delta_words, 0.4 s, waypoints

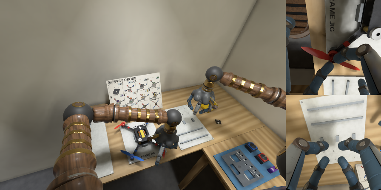R 394 663 600, 0 100 0, -83 0 55, 38, tips 0 -29 179, 29 0 179, 0 29 179, -29 1 179. L 174 796 409, 0 100 0, -91 0 42, 8, tips 0 14 164, 116 0 176, -1 -14 163, -116 0 177. Base. Camera 852, 4 68 74, 100 -6 0

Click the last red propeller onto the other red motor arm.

R right 0 open 1t500499500i501500500m500501500r500500500 L down 1 tipaway 0 open 17t500508500i521500489m501491500r483500491 B500500500
